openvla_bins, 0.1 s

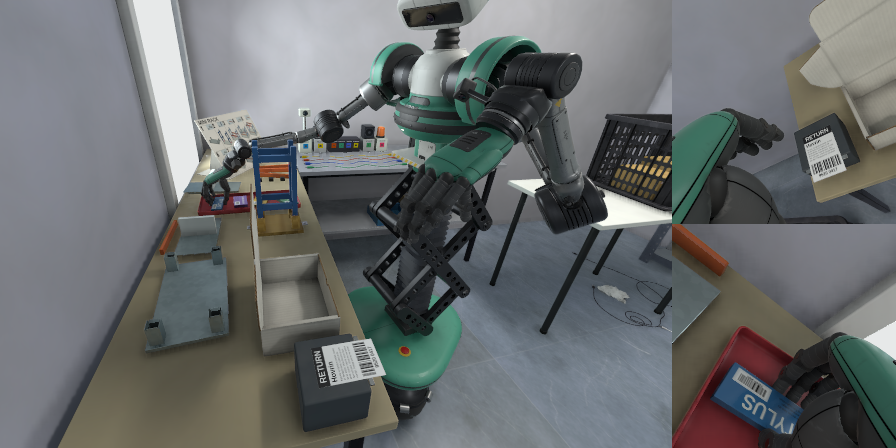R -441 -83 1126, -6 88 47, -97 5 -23, 31, tips 15 22 125, 21 68 126, 4 69 125, -13 68 121, -28 64 109. L 146 -5 443, -4 88 48, 92 -16 37, 96, tips 15 12 123, 21 -106 124, 4 -106 125, -13 -107 122, -28 -104 102. Base. Camera 501, 4 -88 -47

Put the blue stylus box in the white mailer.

128 121 124 128 128 128 44 128 128 128 128 128 128 128 128 128 128 128 128 128 128 128 128 128 128 128 128 128 255 128 128 128 128 128 128 128 128 128 128 128 128 128 128 128 128 128 128
